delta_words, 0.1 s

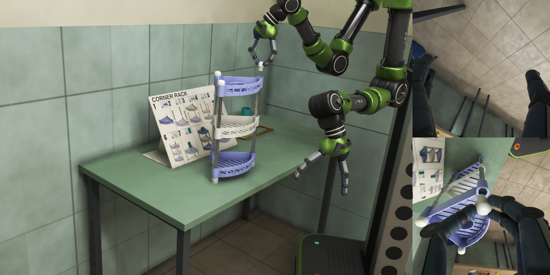R 223 228 1522, -6 99 -14, 94 1 -33, 14, tips 0 -14 144, 12 17 147, -12 16 147. L 374 513 1078, -27 95 -19, 96 24 -14, 126, tips 0 75 145, 12 -74 147, -12 -74 147. Base. Camera 660, 2 34 94, 100 -5 0

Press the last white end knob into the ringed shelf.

R right 1 down 6 near 3 tipaway 0 close 14t500522489i500477490m500481492 L right 0 tipaway 0 B500500500
